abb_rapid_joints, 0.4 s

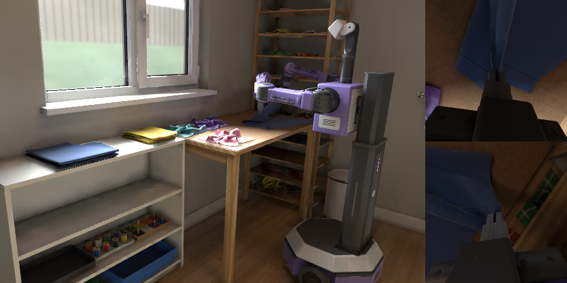R joints 106 48 81 50 -59 -94 -20, 679 -470 943, 35 -5 -94, 71 -64 30, 3. L joints 92 10 96 71 -63 -97 10, 581 -56 887, 18 -22 -96, -97 -17 -15, 4. Torso joints 612. Base. Camera -582 1818 1243, 62 -75 -25, -76 -64 3
T_ROB_R: MoveAbsJ [105.8,47.6,81.0,49.8,-58.9,-94.5,-19.6], vmax, fine, tool0;
T_ROB_R: g_MoveTo 3.0;
T_ROB_L: MoveAbsJ [92.4,9.9,96.2,70.9,-63.4,-96.8,9.7], vmax, fine, tool0;
T_ROB_L: g_MoveTo 4.0;
Set_torso [612.1];
Set_base [0.0,0.0,0.0];

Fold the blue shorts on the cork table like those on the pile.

T_ROB_R: MoveAbsJ [105.9,47.9,80.9,50.2,-59.2,-94.5,-19.3], vmax, fine, tool0;
T_ROB_R: g_MoveTo 5.9;
T_ROB_L: MoveAbsJ [92.5,10.0,96.2,71.1,-63.3,-97.1,9.9], vmax, fine, tool0;
T_ROB_L: g_MoveTo 0.0;
Set_base [0.6,0.0,0.0];
